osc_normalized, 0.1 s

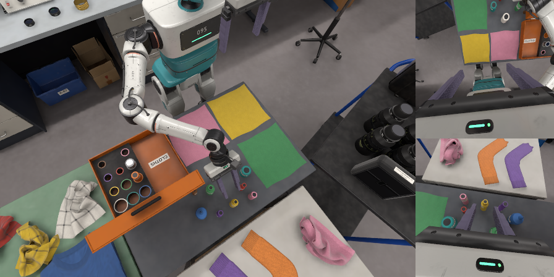R 724 -249 984, 60 -3 -80, -5 -100 0, 50. L 373 -9 1338, 0 0 -100, 0 -100 0, 128. Base. Camera 758 -439 1849, -29 26 -92, 58 81 5

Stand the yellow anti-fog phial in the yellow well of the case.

[0.034, -0.002, -0.055, 0.000, 0.000, 0.000, 0.21, 0.000, 0.000, 0.000, 0.000, 0.000, 0.000, -1.00, 0.000, 0.000, 0.000]
